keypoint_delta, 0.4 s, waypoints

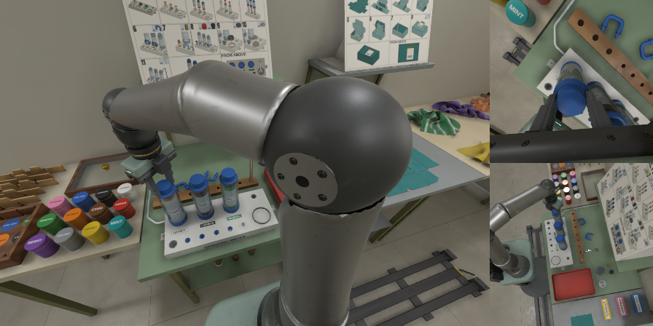R -221 391 324, 0 100 0, 46 0 89, 41. Base. Camera 603, 0 69 73, 100 0 0

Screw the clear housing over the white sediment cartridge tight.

R500500500473500541527500459 B500500500
